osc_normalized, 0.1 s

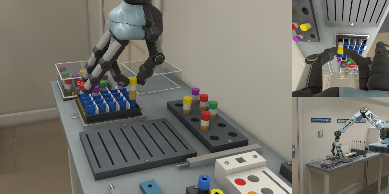R 695 133 103, 0 14 -99, -100 4 1, 15, tips 0 -20 176, 30 111 168, 0 18 178, -30 100 174. Camera 439 -536 370, 36 84 -41, 92 -39 1

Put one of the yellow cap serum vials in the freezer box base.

[0.000, 0.000, -0.007, 0.000, 0.000, 0.000, 1.00, 0.000, 0.000, 0.000, 0.000, 0.000, 0.000, 0.000, 0.000, 0.000, 0.000, 0.000, 0.000]
